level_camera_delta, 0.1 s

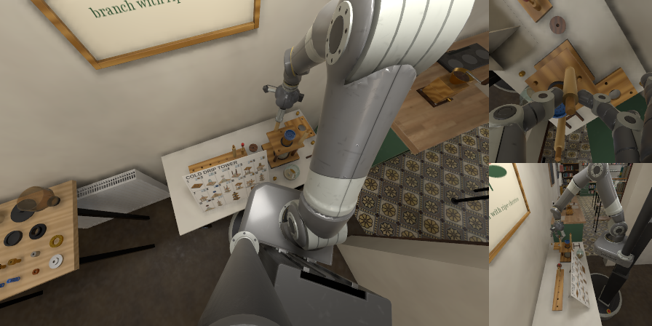R 174 658 504, 0 100 -1, 34 1 94, 16, tips 0 -21 175, 30 100 174, 0 18 177, -30 95 176. Base. Head 17 69. Camera 996, 0 93 36, 100 0 0

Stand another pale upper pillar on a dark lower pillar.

R531510511501501500485t500514495i500500500m500479491r500500500 B500500500 E499500
